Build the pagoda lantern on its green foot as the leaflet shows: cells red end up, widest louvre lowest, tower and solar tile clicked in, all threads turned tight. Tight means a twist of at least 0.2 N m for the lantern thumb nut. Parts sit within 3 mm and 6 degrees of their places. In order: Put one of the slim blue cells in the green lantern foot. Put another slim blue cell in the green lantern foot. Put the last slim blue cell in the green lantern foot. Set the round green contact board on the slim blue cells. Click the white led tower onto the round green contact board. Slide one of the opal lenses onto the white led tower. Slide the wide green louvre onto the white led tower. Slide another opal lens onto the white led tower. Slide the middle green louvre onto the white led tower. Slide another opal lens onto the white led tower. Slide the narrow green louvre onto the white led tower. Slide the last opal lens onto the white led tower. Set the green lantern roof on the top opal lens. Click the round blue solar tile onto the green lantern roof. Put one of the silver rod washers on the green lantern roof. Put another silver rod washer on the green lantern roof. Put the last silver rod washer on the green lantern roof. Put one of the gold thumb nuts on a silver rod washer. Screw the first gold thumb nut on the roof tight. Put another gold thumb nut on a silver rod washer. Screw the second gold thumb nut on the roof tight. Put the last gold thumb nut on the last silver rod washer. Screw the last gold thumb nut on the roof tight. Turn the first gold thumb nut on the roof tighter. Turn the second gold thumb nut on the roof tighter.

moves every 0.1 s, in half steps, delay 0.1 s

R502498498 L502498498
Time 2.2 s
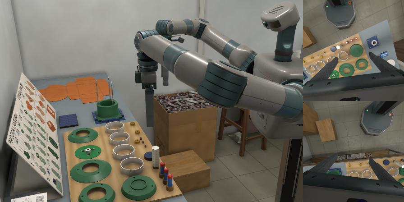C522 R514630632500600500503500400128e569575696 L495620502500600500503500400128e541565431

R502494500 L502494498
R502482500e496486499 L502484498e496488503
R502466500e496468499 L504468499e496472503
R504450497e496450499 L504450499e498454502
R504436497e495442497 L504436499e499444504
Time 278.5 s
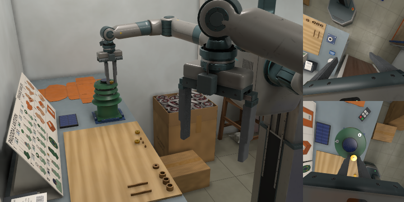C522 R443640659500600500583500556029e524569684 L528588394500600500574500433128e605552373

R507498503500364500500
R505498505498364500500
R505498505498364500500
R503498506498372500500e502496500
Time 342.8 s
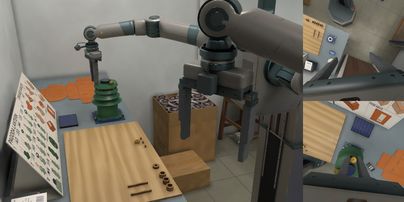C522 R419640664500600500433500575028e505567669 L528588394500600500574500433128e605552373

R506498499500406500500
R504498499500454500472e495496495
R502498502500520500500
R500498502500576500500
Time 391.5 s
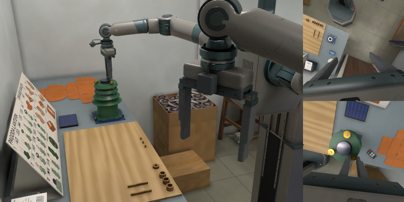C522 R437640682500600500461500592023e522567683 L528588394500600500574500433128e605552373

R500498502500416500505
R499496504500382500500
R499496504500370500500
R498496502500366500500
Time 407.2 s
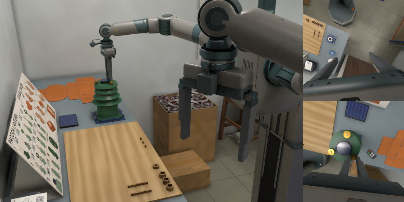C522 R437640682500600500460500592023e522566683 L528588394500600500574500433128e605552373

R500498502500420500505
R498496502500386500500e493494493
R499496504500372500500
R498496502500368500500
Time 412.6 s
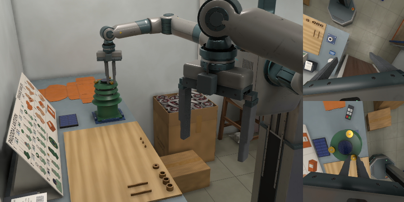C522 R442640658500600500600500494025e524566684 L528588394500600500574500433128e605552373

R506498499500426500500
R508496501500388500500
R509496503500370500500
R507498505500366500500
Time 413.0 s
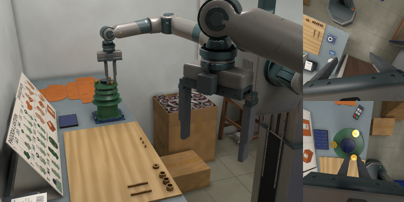C522 R443640658500600500592500539029e524565684 L528588394500600500574500433128e605552373

R507498505500364500500
R507498503500364500500e498498498
R505498503500364500500
R503498506500364500500
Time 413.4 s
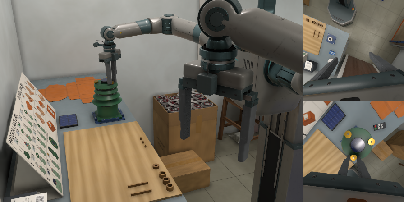C522 R443640659500600500540500592029e525566684 L528588394500600500574500433128e605552373

R503498506498370500500
R503498506498406500500
R502498502500454500472
R502498500500520500500
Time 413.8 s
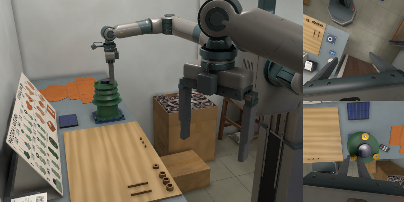C522 R443640660500600500486500599029e525566684 L528588394500600500574500433128e605552373

R503498495500576500500e495494497
R503498495500614500500
R501498494500630500500
R499498494500636500500
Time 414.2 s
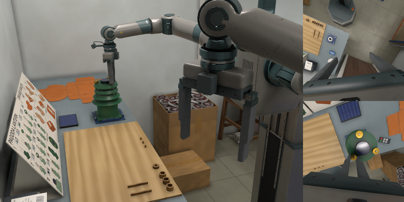C522 R443640659500600500532500595023e525566684 L528588394500600500574500433128e605552373

R499498494500638500500e491492493
R497498494502638500500
R497498496502638500500
R495498497502638500500
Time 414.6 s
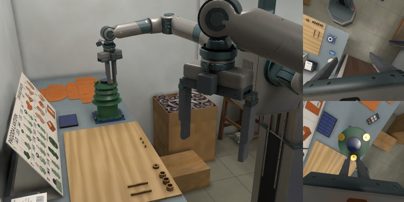C522 R443640659500600500583500556024e524565684 L528588394500600500574500433128e605552373

R496498499500632502500
R498498498500596502500
R500498498500556502500
hold
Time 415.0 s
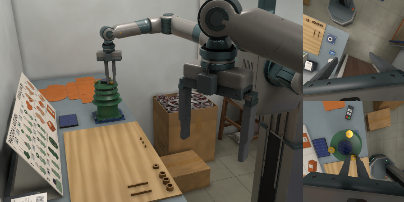C522 R442640658500600500600500491023e523565684 L528588394500600500574500433128e605552373

hold
hold
hold
R502498500500502500510
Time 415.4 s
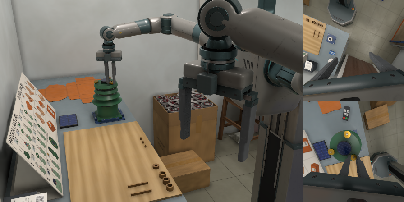C522 R442640658500600500599500489023e523565683 L528588394500600500574500433128e605552373

R502498500500502500506
hold
hold
R502492502
R502482502
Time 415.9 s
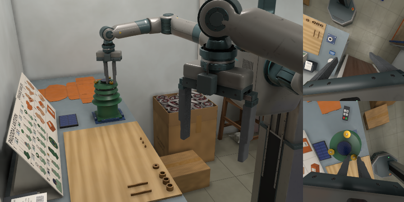C522 R442640658500600500599500488029e523565683 L528588394500600500574500433128e605552373

R502474500
R502468500
R504472499500478500500e497486496
R502480500500440500500
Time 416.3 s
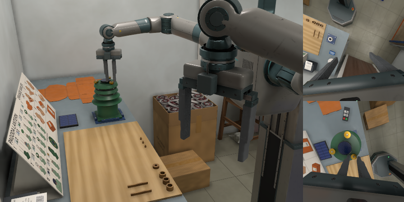C522 R442636658500600500599500488029e524564684 L528588394500600500574500433128e605552373

R502490500500404500500
R502496500500382500500
R502498500500374500500
R502498500500372500500
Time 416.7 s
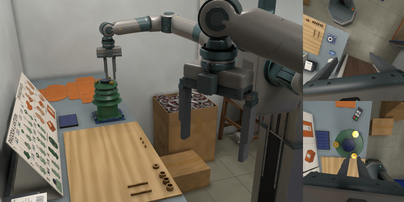C522 R442635658500600500593500537029e524564683 L528588394500600500574500433128e605552373

R504498499500372500500e495494497
R504498499500372500500
R504498499500372500500
R502498500500372500500
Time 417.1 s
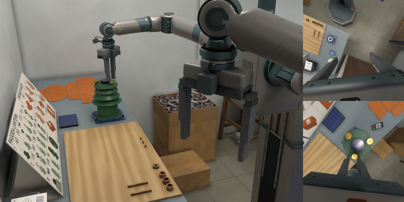C522 R442635658500600500546500589029e524564684 L528588394500600500574500433128e605552373

R502498502500370500500
R502498502500370500500
R498498502498390500500
R494498501500424498500
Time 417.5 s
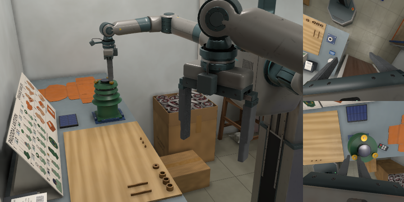C522 R442635658500600501485499599029e524565684 L528588394500600500574500433128e605552373

R484498503500450498500
R472496505500460500500e472488480
R463498508500460500500e468486475
R459498511500456500500e463488472
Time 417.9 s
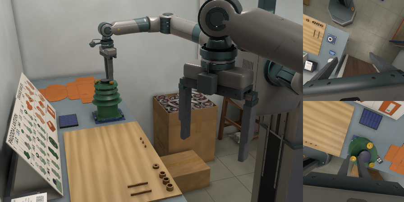C522 R440635659500600500450500587029e522564682 L528588394500600500574500433128e605552373

R455498511500454502500e458488468
R453498512500454502500e456494467
R453498510500452502500e456494465
R453498510500452500500
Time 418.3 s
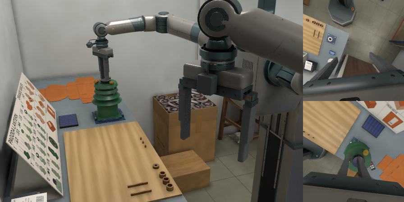C522 R431635661500600500428500569029e514562677 L528588394500600500574500433128e605552373

R453498510500452500500
R453498512500454500500
R459502511500458502500
R469510507500466502500
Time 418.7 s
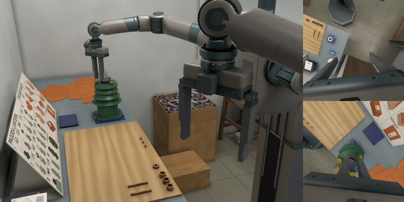C522 R424635663501600500412501548029e507562671 L528588394500600500574500433128e605552373

R481518505500478502500
R490526504
R496524503
R500516500
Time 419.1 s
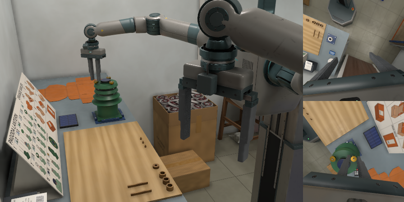C522 R420638663500600500407500537029e505564668 L528588394500600500574500433128e605552373

hold
hold
hold
R500498502500540500471
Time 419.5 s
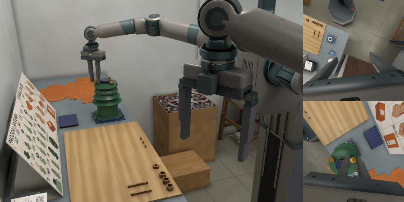C522 R420640663500600500407500537029e505564668 L528588394500600500574500433128e605552373

R498498502500580500500
R498498502500614500500
R498498502500628500500e488492488
R499498504502632500500
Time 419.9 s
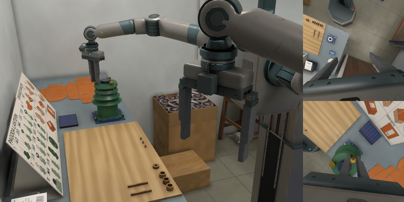C522 R419640664500600500430500571023e504564668 L528588394500600500574500433128e605552373

R501498504502634500500
R501498506502634502500
R503496506500634502500
R503496506500634502500
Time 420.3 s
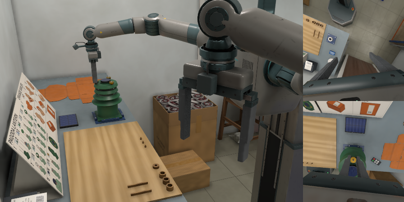C522 R419640665500600500495500600023e504563667 L528588394500600500574500433128e605552373

R505496503500628500500
R505496503500596500500
R504496499500548500510
R502496498500482500506e492494491
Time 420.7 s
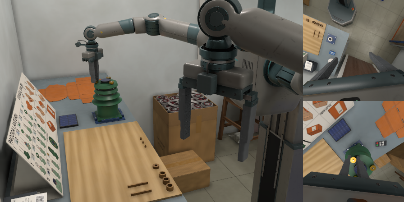C522 R419640665500600500555500584023e504563668 L528588394500600500574500433128e605552373

R501496496500426500500
R501498496500388500500
R503500495500372500500
R503500495500366500500
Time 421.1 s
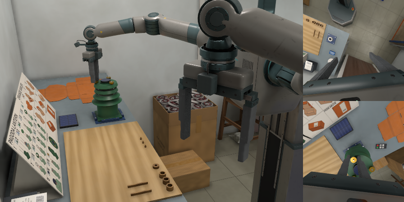C522 R419639665500600500529500596029e504562667 L528588394500600500574500433128e605552373

R503498495500364500500
R505498495500364500500
R505498493500364500500e500502498
R507498495500364500500
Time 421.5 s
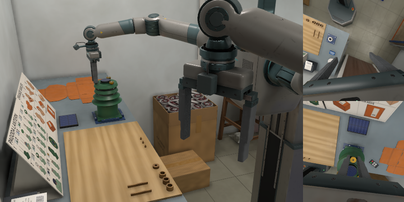C522 R419640664500600500457500590029e504564668 L528588394500600500574500433128e605552373

R505496495500370500500
R506496497500406500500
R504498499500454500472
R502498500500520500500
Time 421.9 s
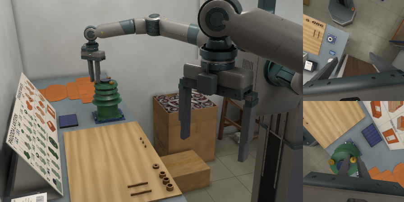C522 R420640663500600501407500537029e505564669 L528588394500600500574500433128e605552373

R500498502500576500500
R498498502500614500500e490492487
R499498504500630500500
R499498504500636500500
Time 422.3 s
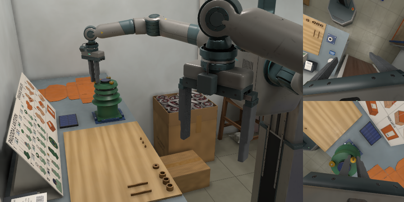C522 R419640664500600500427500569023e504563668 L528588394500600500574500433128e605552373

R501498506500638500500
R501498506500638502500
R503498506500638502500
R505498505500638502500
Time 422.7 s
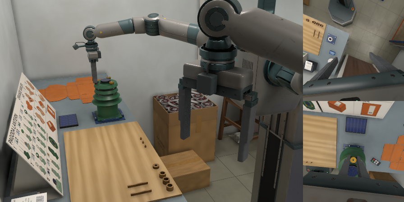C522 R419640664501600500484500599025e504563667 L528588394500600500574500433128e605552373

R505498503500630500500e493494493
R505498503500596500500
R502498502500556500500
hold
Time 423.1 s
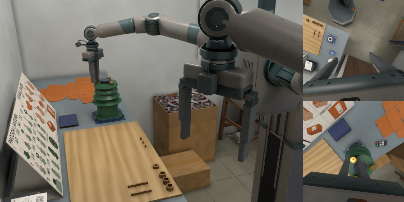C522 R419640665500600500555500584025e504562668 L528588394500600500574500433128e605552373

hold
hold
hold
R502498498500502500510
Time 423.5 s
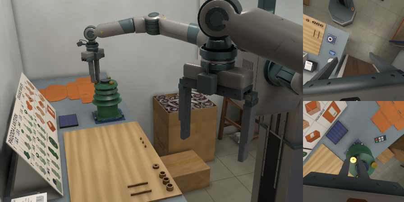C522 R419640666500600500560500580024e504562668 L528588394500600500574500433128e605552373

R502498498500502500507
hold
hold
R504488501
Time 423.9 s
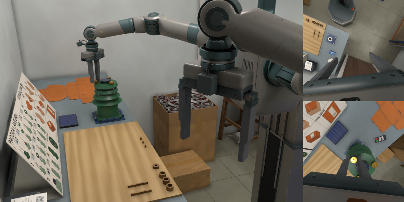C522 R419640665500600500560500580031e504562667 L528588394500600500574500433128e605552373

R504476501
R504456499
R505440495
R513432478
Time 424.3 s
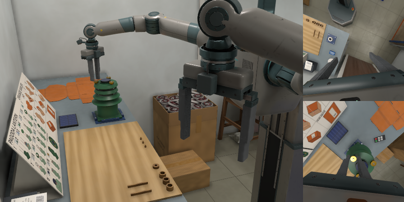C522 R419635665500600500560500580031e505560668 L528588394500600500574500433128e605552373

R529436453
R543442426
R554450408
R560454397e521474515
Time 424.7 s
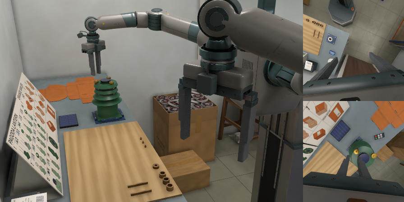C522 R423626658500600500560500580031e507557670 L528588394500600500574500433128e605552373

R561458393
R555464402500498498539
R544472424
R530482450
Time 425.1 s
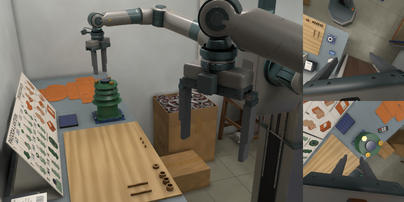C522 R432620641499600501560500580066e512554673 L528588394500600500574500433128e605552373

R518490473
hold
hold
hold
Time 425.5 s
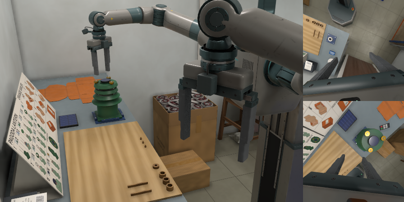C522 R434618637500600500560499580070e512553673 L528588394500600500574500433128e605552373

hold
hold
hold
hold
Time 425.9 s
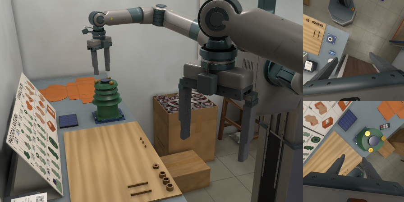C522 R434618637500600500560500580070e512553673 L528588394500600500574500433128e605552373

hold
hold
hold
hold
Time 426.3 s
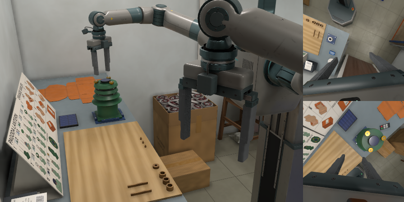C522 R434618637500600500560500580070e512553673 L528588394500600500574500433128e605552373

done
